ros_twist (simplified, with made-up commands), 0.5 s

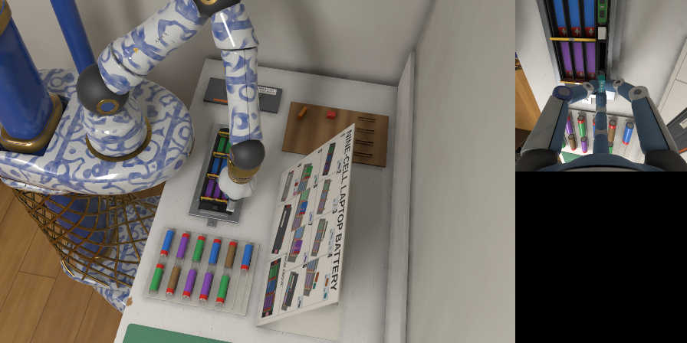R 353 -61 51, -17 10 -98, 85 -49 -19, 10, tips 0 -12 147, 11 7 147, -11 7 146. Base. Camera 506 -696 1213, -8 53 -85, 99 17 2

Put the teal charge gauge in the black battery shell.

twist: {linear: {x: -0.003, y: 0.001, z: -0.015}, angular: {x: 0.00, y: -0.02, z: 0.02}}
gripper: {position: 0.000}
thumb: {thumb_x: 0.000, thumb_y: 0.000, thumb_z: 0.000}
index: {index_x: 0.000, index_y: 0.000, index_z: 0.000}
middle: {middle_x: 0.000, middle_y: 0.000, middle_z: 0.000}
cmd_vel: {linear: {x: 0.000, y: 0.000}, angular: {z: 0.000}}
